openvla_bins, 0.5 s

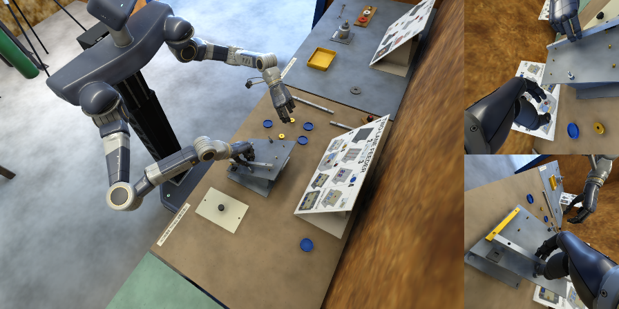R 66 30 1010, 51 65 55, 54 -75 38, 7, tips 14 35 124, 24 56 126, 6 58 125, -10 43 56, -22 42 51. L 227 -159 1051, 50 66 56, 3 -66 75, 30, tips 15 -24 124, 24 -69 125, 6 -70 125, -10 -40 66, -22 -39 60. Base. Camera 1008, -10 -53 -84

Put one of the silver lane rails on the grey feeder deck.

129 129 128 128 128 128 0 128 128 128 128 128 128 128 128 128 128 128 128 128 128 128 128 128 128 128 128 128 81 128 128 128 128 128 128 128 128 128 128 128 128 128 128 128 128 128 128
